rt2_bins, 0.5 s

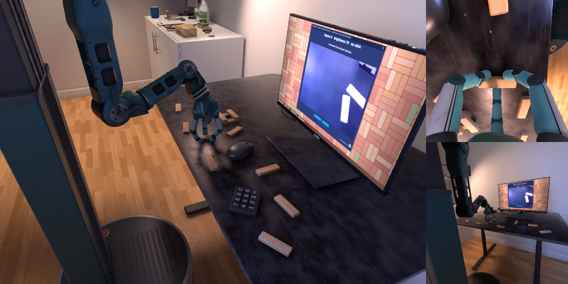R 369 39 757, 0 0 -100, -71 71 0, 29, tips 0 -22 151, 19 11 151, -22 13 152. Base. Camera 82 -748 1282, 31 78 -55, 93 -37 0

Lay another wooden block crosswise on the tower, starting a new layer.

0 184 163 167 128 127 162 233 128 129 128 127 127 128 128 128 128 128 128 128
